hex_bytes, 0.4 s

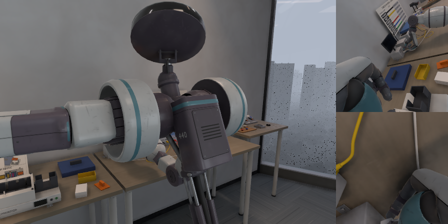R -373 581 1464, -89 25 37, 9 92 -39, 0, tips 20 46 153, 26 70 156, 9 55 79. L -680 339 876, 0 98 18, -30 17 -94, 9, tips 24 -38 133, 26 -80 135, 9 -54 93. Base. Camera 1425, 0 18 98, 100 0 0

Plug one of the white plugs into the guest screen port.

8107F27DA800800800FFF800800800800800800800800800800800800800800800EC7800800800800800800800800800800800800
